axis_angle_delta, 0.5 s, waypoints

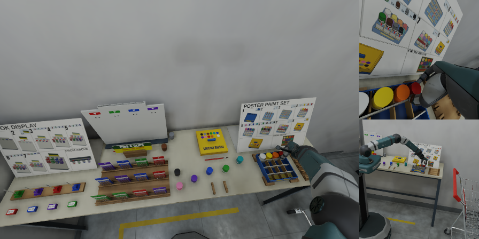R 566 547 48, -3 3 -100, 74 67 0, 21, tips 15 22 124, 16 70 125, 7 45 63. Base. Head 83 52. Camera -51 248 825, 8 62 -78, 99 -12 0

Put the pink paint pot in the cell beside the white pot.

position: -4.8 -0.7 3.3; rotation: 0.01 0.00 1.00 2.7; gripper: 2.2; thumb: 0.0 0.1 0.0; index: -0.1 0.2 0.1; middle: 0.0 -0.1 0.6
base: 0.0 0.0 0.0
